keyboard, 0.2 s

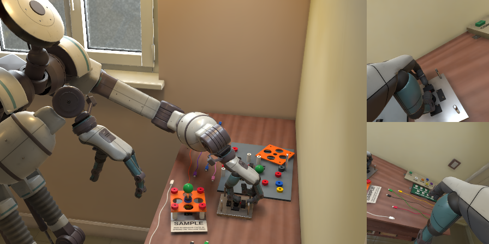R -170 740 1108, 0 100 0, 92 0 -40, 119, tips 21 -14 152, 30 130 154, 6 130 155. L 222 1035 1426, -2 100 -10, -98 0 19, 9, tips 24 -36 134, 26 -78 136, 9 -54 85. Base. Camera 1059, 0 45 89, 100 -1 0

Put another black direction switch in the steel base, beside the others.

L> r2 x1 middle 0 0 3
